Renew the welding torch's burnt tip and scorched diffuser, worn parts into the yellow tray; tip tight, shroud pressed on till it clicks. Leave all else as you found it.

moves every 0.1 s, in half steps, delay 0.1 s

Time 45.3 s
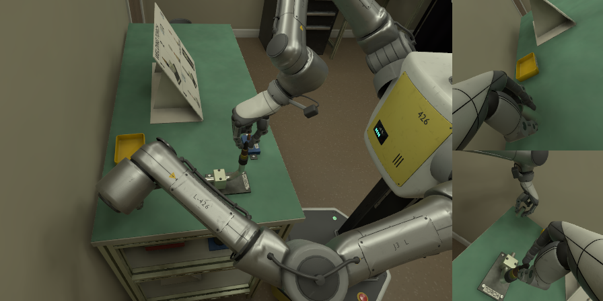C548 R522628372500600500401500484003t516536634i518563635m507548568r489546560e554533451 L454653343500600500546500411017t516468634i527435635m506434635r489453560e544617289

R501500503t500500499i500502500 Lt496484495
Rt500499499i500503500 Lt496484495
R502500501500500500500 Lt496484495
R502498501 Lt496484495
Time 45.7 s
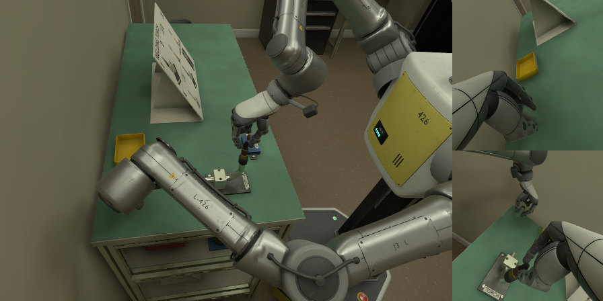C548 R522628373500600500401500485006t516535634i518566635m507548568r489546560e554533451 L454653343500600500546500411017t516468634i527435635m506434635r489453560e544617289

Lt496484495i497510497
R504498502500524500500e501494472 Lt496484495
R506498500500566500500 Lt496484495
R507498499500596500500e499488400 Lt496484495
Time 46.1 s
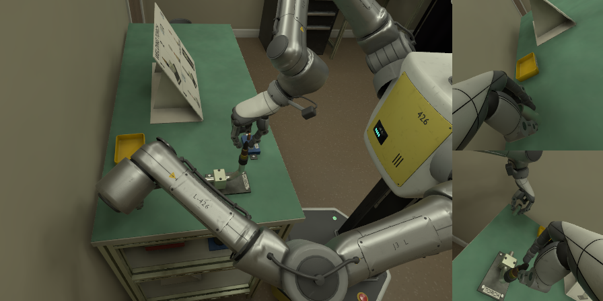C548 R522628373500600500400500505006t516535633i518567635m507548568r489546560e554531445 L454653344500600500546500411017t516468634i526435636m506434635r489453560e544617289

R505498498500606500500m500500502r500499502 Lt496484495
R503500499502608501500t500500501i499501500m500500504r500499506 Lt496484495
R503500499502610501500m500499504r500499506e488524410 Lt496484495
R504500502503610499500t500499501i499500500m500497505r500499506 Lt496484495
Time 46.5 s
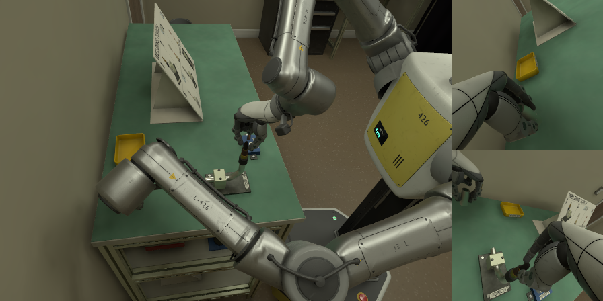C548 R522628373500600499432500574007t516535634i517568635m507548572r489545565e553532426 L454653343500600500546500411017t516468634i525435636m506434635r489453560e544617289

R504500502501608498500m500498505r500499505 Lt495484495
R504500502500608500500r500499504e477542456 Lt495484495
R502500501500610500500m500500502 Lt495484495
R502498501501610498500m500500502 Lt495484495
